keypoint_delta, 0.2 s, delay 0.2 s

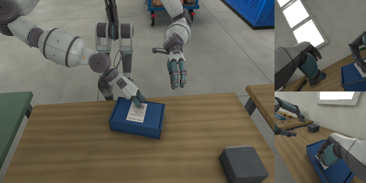R 8 644 588, 45 88 13, 46 -11 -88, 0, tips 18 54 150, 31 60 153, 5 62 153. L 162 554 602, 0 66 -75, -5 75 66, 59, tips 21 -18 153, 30 -98 155, 5 -98 155. Base. Camera 1542, -1 70 71, 100 1 0

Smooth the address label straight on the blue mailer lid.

R522491496499500500499500500t501499500i500501501m500501502 L500501500500503503500497497t500500500i500500500m500500500 B500500500
